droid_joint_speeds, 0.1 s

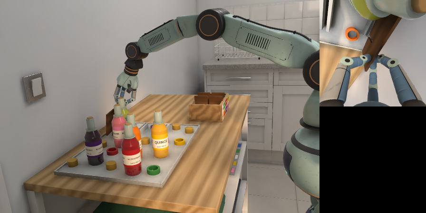R joints 13 56 49 4 43 -14, 763 -165 124, 44 -7 -90, 90 1 44, 0, tips 0 -13 145, 5 3 145, -4 4 145. Torso joints 304. Base. Camera 127 1021 478, 34 -90 -28, -94 -34 -8

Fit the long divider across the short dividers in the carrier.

[0.15, -0.20, -0.21, 0.09, 0.50, -0.17, 0.74, 0.000, 0.000, 0.000, 0.000, 0.000, 0.000, 0.000, 0.000, 0.000, 0.000, 0.000, 0.000, 0.00]
